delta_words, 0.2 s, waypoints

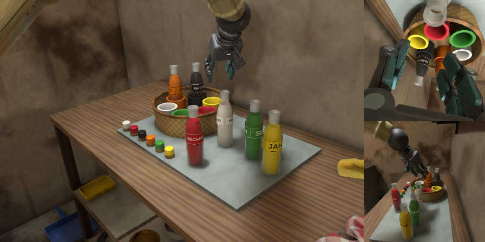R 96 327 973, -10 82 57, -98 0 -18, 54. Camera 581, -3 45 89, 100 6 0

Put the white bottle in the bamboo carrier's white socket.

R right 10 down 9 near 35 cw 7
